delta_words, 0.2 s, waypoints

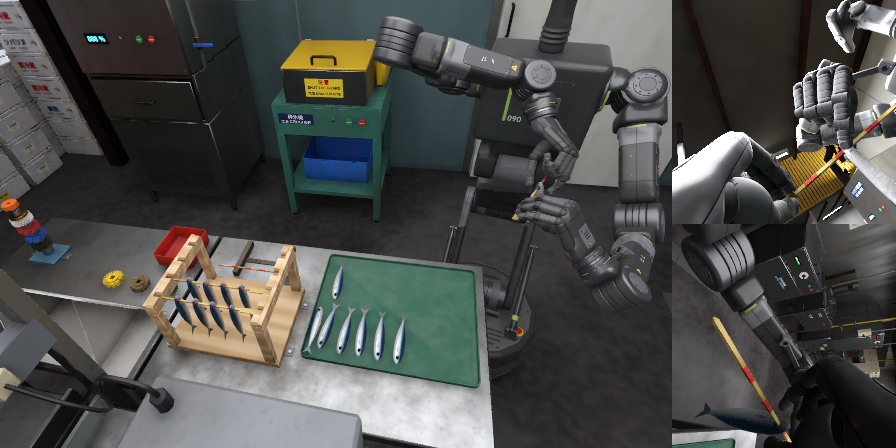R 413 539 675, -37 83 -41, 74 0 -67, 16, tips 15 25 124, 15 68 125, 6 44 75, -10 40 66, -22 39 60. L 358 545 606, -69 17 70, 4 98 -20, 0, tips 15 -40 124, 20 -54 125, 5 -52 125, -13 -50 121, -27 -51 109. Base. Camera 876, -4 68 73, 100 7 0

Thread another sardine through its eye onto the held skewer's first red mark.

R down 1 tipaway 0 close 1t500500500i500500500m500500500r500500500l500500500 L right 1t502478490i500512495m500507496r500501499l500500500 B500500500
